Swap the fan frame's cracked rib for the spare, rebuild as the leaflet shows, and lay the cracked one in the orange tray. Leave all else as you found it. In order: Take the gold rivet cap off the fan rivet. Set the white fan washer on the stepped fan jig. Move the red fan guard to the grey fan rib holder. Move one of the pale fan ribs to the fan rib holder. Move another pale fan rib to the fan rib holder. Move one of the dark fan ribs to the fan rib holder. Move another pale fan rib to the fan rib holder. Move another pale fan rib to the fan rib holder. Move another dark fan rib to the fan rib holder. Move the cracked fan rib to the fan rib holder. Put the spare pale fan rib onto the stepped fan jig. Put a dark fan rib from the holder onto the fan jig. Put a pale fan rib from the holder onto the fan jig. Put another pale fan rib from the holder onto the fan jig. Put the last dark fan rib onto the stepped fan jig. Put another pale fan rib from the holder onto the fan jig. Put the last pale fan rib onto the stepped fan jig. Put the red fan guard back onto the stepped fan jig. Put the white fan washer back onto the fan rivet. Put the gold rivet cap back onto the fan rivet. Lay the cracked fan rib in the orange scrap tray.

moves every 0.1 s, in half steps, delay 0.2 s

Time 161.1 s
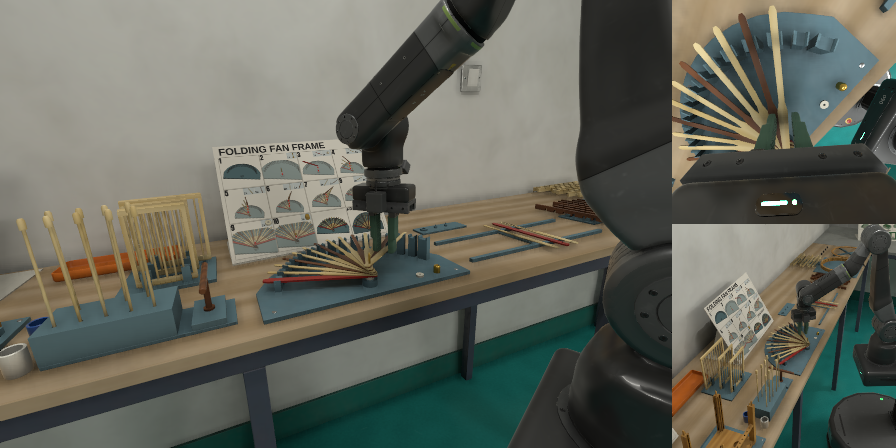C516 R527555397501600500585500448021e565436339

R565464526502482501500
R587486531500474500500
R597498535500472500500
R599500536501472498500
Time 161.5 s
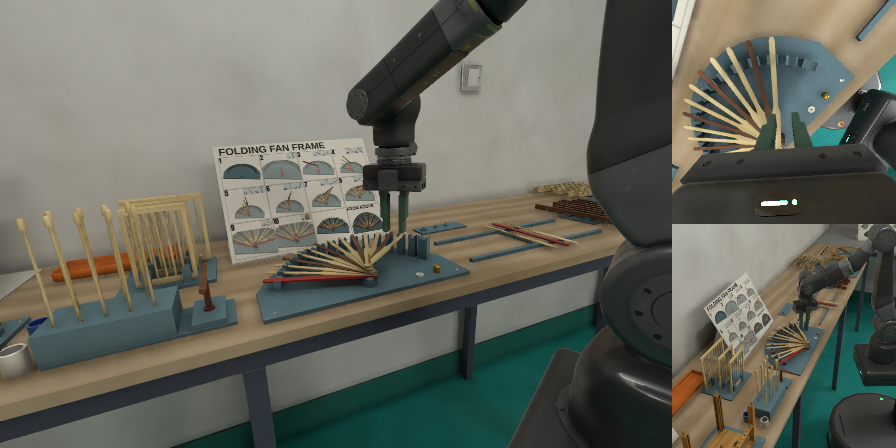C516 R535546401500600501589500455021e572434335

R599502536501472498500
R599504536500472497500
R599510536500472497500
R599514536500472500500
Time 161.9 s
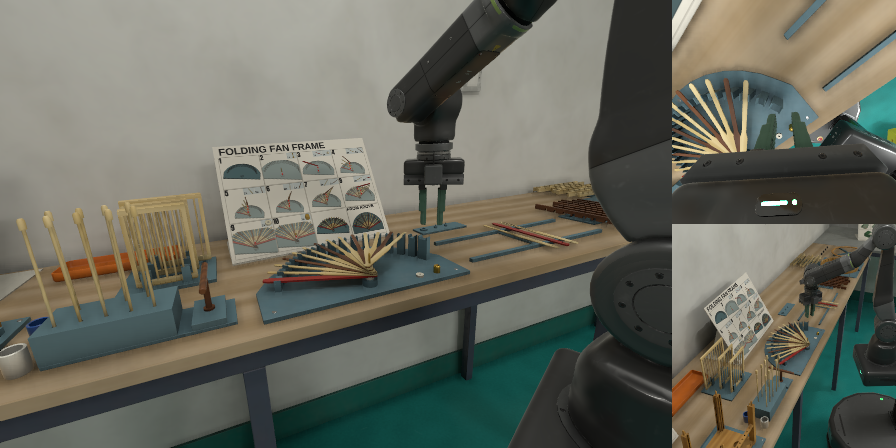C516 R555546409500600501597501475021e577433336

R599518536500472500500
R596520536501472498500
R596522536501472498500
R596524536500474497500
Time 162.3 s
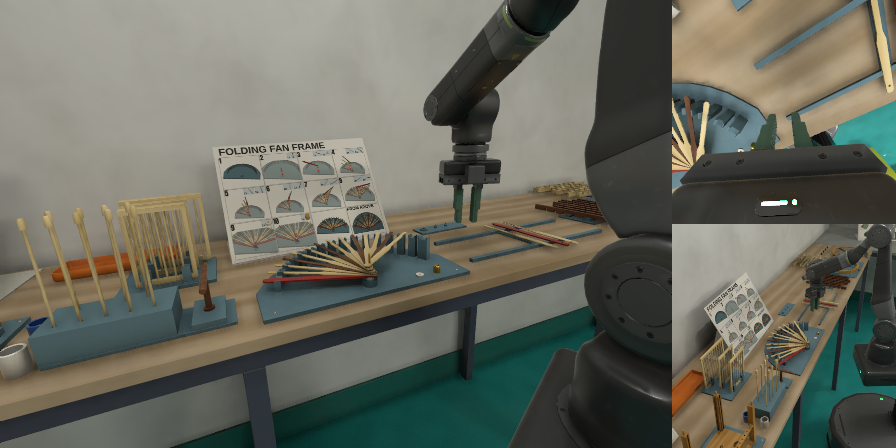C516 R577549417499600500600501495021e580434343

R596526536500474497500
R594526535501472498500
R590524534501474498500
R583522530501476498500
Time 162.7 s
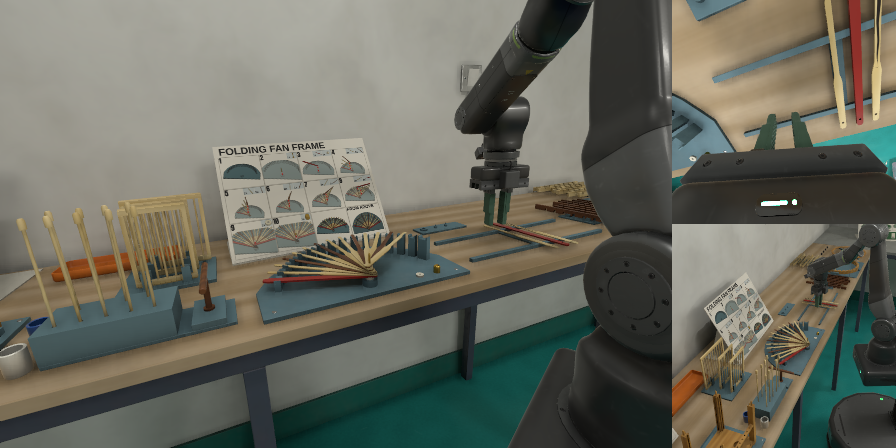C516 R597554425500600500599500515021e585437353

R565522523501482498500
R546520517501486498500
R525518508
R509516502
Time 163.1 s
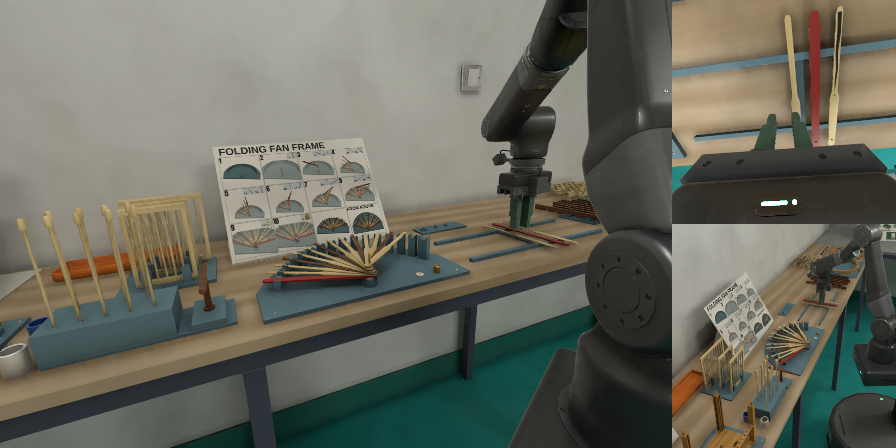C516 R614559431499600500595501532021e592441363

R501510498
hold
hold
R498498499
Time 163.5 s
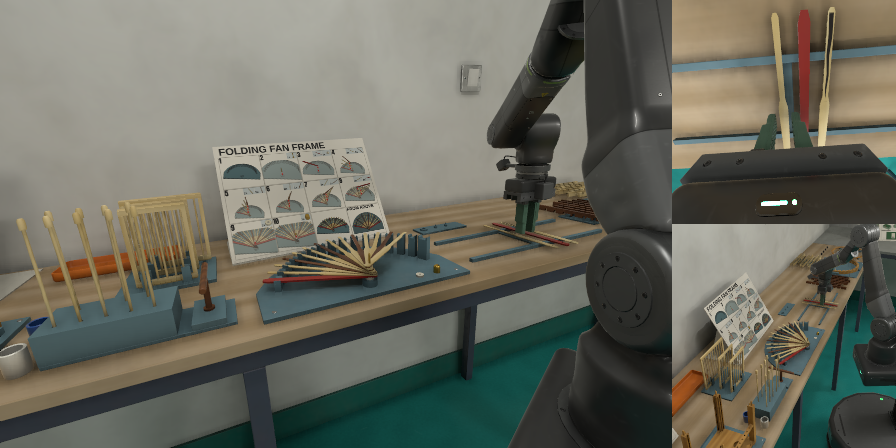C516 R618562433500600501594500535021e593443367

hold
hold
R497498497
hold
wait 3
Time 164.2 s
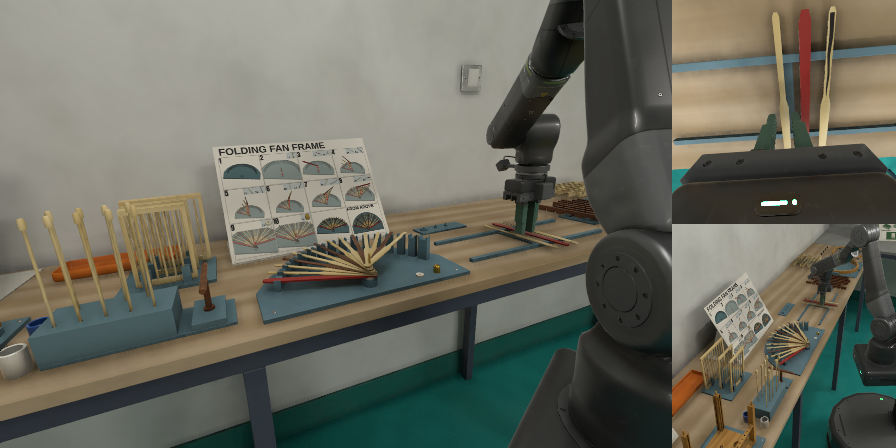C516 R618562433500600501594500535021e593443366

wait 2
R500506500
R500514500
R501518498
R501514498
R500506497500500500500
hold
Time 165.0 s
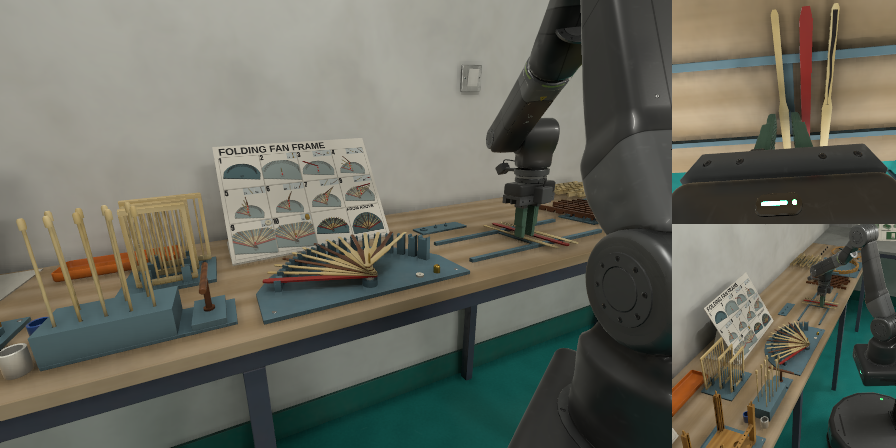C516 R618565433500600500594500535021e593444368

R498500499500500500488
hold
hold
hold
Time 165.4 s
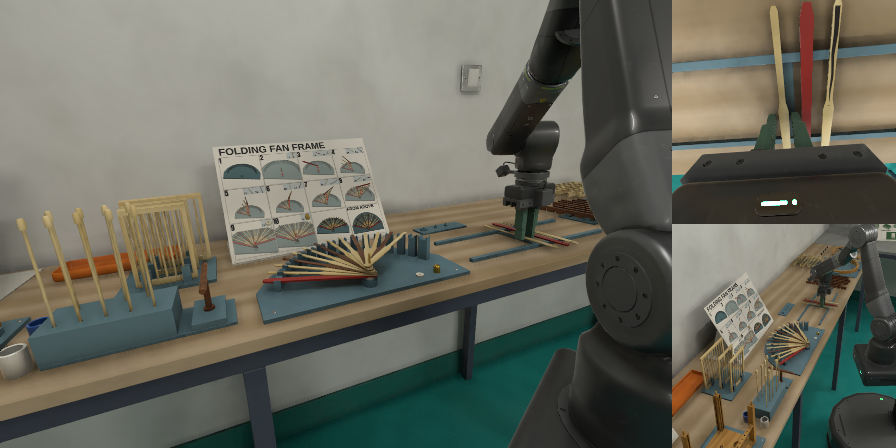C516 R618566433500600500594500535021e593444369

hold
hold
R498484499500500500496
R493472496500502500504
R468464485500512500500
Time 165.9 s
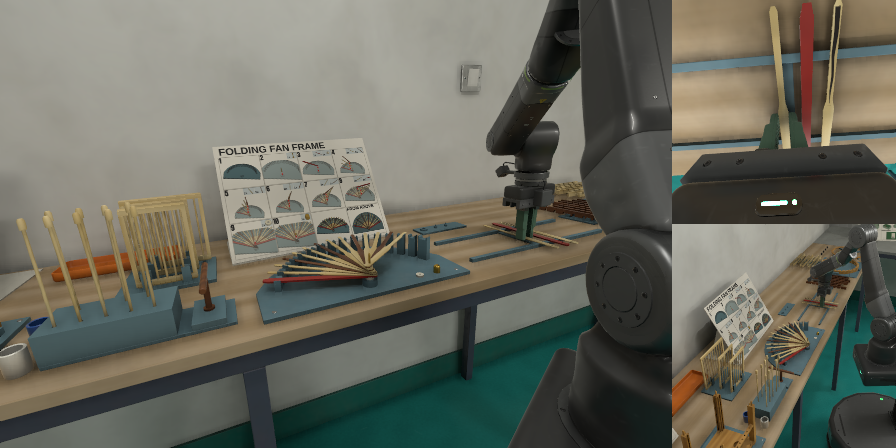C516 R618566433500600500594500535013e593444369

R439462473500520500500
R416464466500528500500
R405468459500532500500
R401472458500534500500
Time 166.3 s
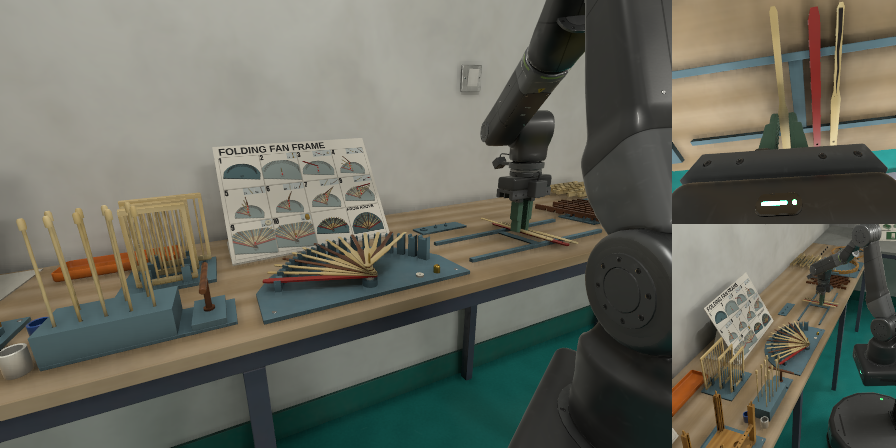C516 R611559430500600500596500527013e590441362

R399470457500534500500
R401470458499534502500
R401470458500534503500
R398474458500534503500
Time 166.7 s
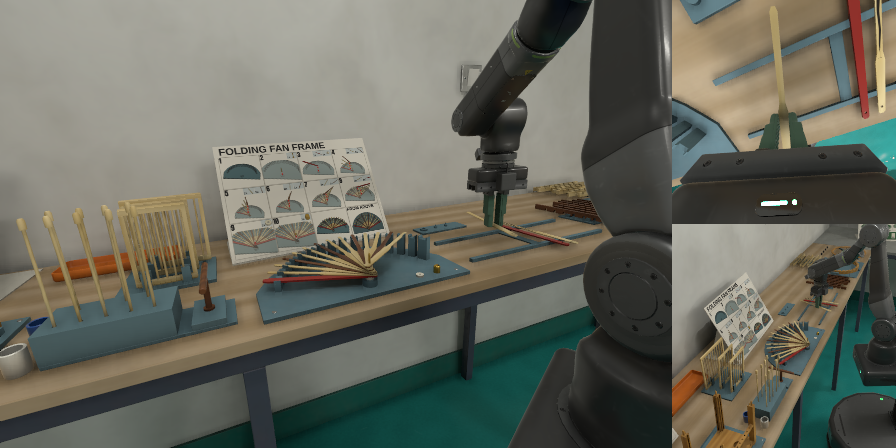C516 R590553421501600501600499503013e583436349

R397478457499534502500
R398484458500536500500
R398490458502536501500
R397494457500534503500
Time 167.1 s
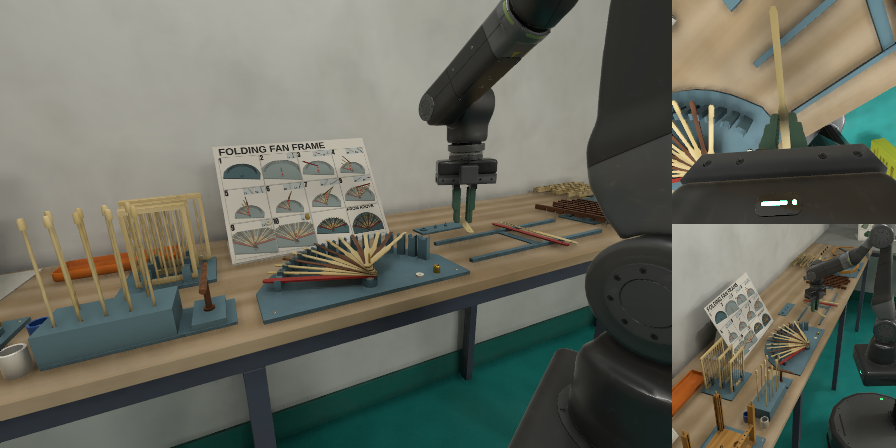C516 R569547412501600501597499478013e579433339

R395498458499534502500
R401500461499534502500
R407502463500532503500
R424504468500526503500
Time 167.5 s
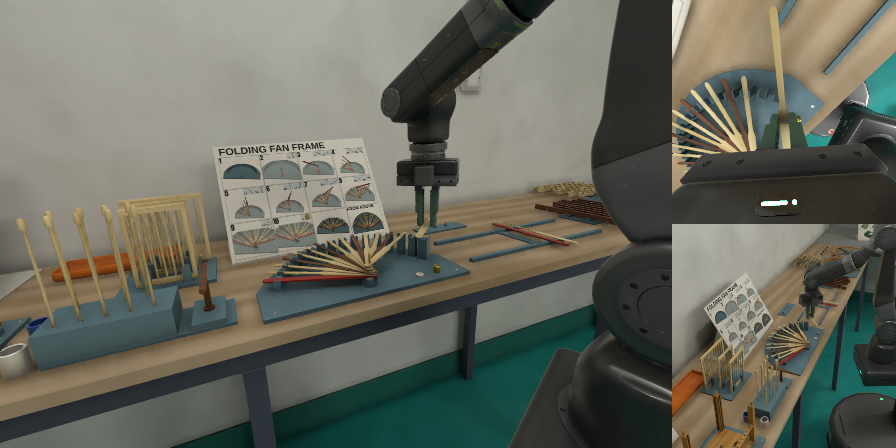C516 R547546403501600501588499453013e576433334

R443510477499520502500
R470516489
R490516496500504500500
R500510500
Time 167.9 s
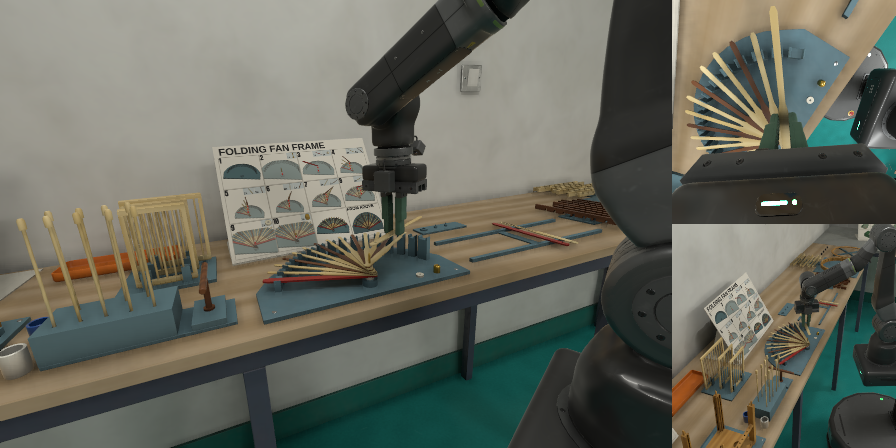C516 R530547396501600501577500436013e571434334

hold
R501500498
hold
hold
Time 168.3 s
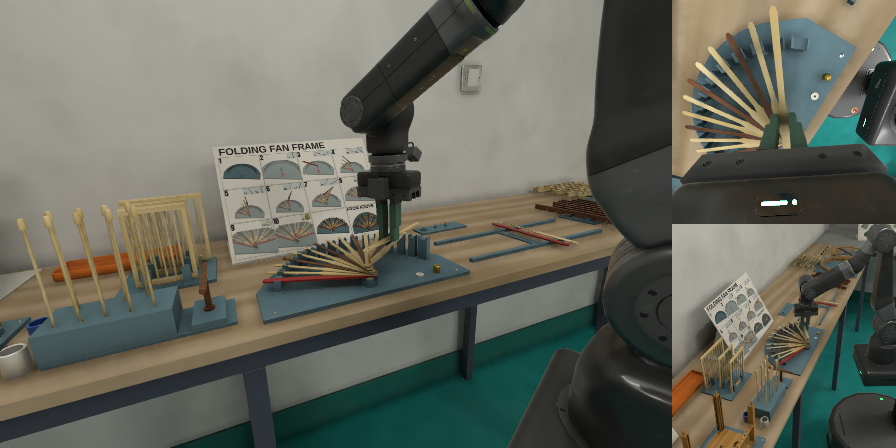C516 R529549396501600501576500435013e569434335

hold
hold
R503500500
hold
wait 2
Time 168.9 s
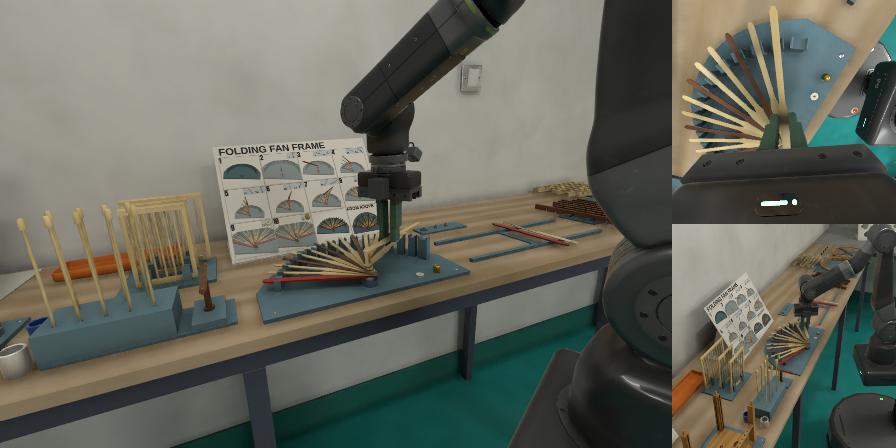C516 R529549396501600501576500435013e569434335

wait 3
R498504499
R498510499
R501516498
R501520498
R500520500
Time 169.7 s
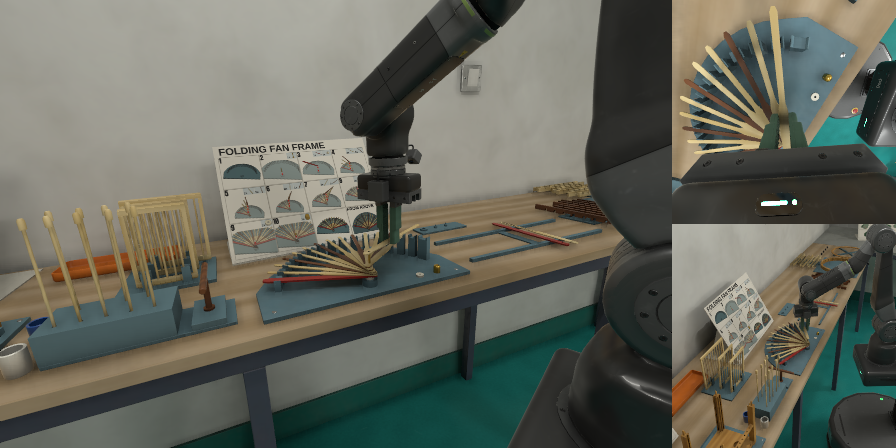C516 R529551396501600501576500435013e569434336

R500518500
R500510500
R501504498
hold
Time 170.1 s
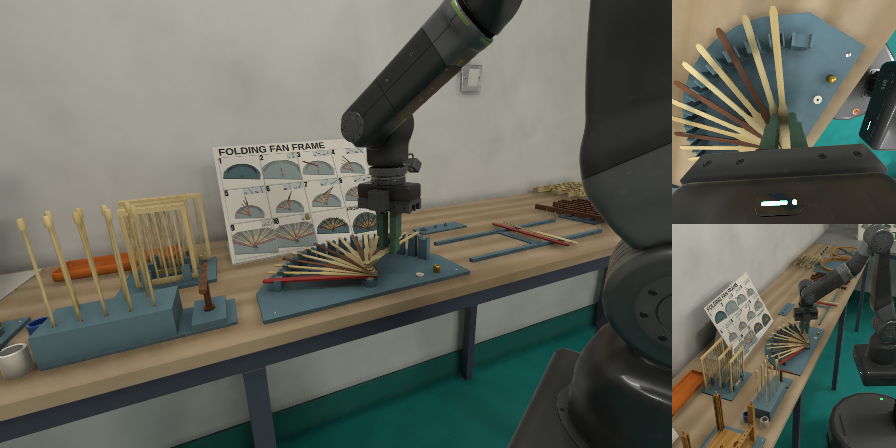C516 R529555396501600501576500435013e567435338

hold
hold
R501500498500500500510
R501500498500500500508
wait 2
R500500500
